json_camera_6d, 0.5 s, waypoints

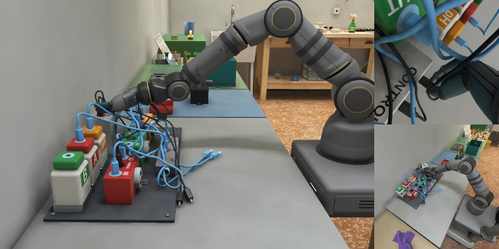R -235 -49 969, -83 4 56, -52 30 -80, 7, tips 13 28 105, 17 50 106, 4 46 106. Base. Camera 415, 0 -94 -33
{"arm": {"position": [-0.235, -0.049, 0.969], "rotation": [0.204, 0.951, 0.230, -0.524, 0.305, -0.796], "gripper": 0.007, "thumb": [0.013, 0.028, 0.105], "index": [0.017, 0.050, 0.106], "middle": [0.004, 0.046, 0.106]}, "base": [0.000, 0.000, 0.000]}

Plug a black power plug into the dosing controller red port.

{"arm": {"position": [-0.235, -0.051, 0.969], "rotation": [0.201, 0.952, 0.231, -0.524, 0.304, -0.796], "gripper": 0.025, "thumb": [0.013, 0.021, 0.104], "index": [0.018, 0.058, 0.106], "middle": [0.004, 0.057, 0.105]}, "base": [0.000, 0.000, 0.000]}
